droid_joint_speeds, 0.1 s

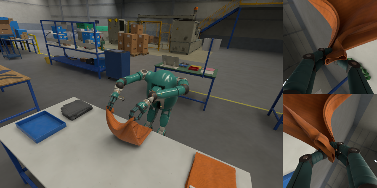R joints 90 38 -47 63 47 -51 8, 797 -107 334, 85 23 -47, 32 48 82, 0, tips 0 -3 141, 12 6 145, -12 5 145. L joints 108 44 -89 62 65 -33 26, 801 104 332, 85 -23 -46, -32 47 -82, 0, tips 0 8 145, 12 -2 145, -12 -3 148. Torso joints 470. Base. Camera 1432 526 909, -78 -44 -45, -51 86 5

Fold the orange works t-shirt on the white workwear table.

[0.06, -0.14, -0.03, -0.34, 0.08, 0.12, -0.17, 1.00, 0.000, 0.000, 0.000, 0.000, 0.000, 0.000, 0.000, 0.000, 0.000, -0.06, -0.15, 0.01, -0.34, 0.25, 0.10, -0.31, 1.00, 0.000, 0.000, 0.000, 0.000, 0.000, 0.000, 0.000, 0.000, 0.000, 0.001, -0.213, -0.008, -0.02]
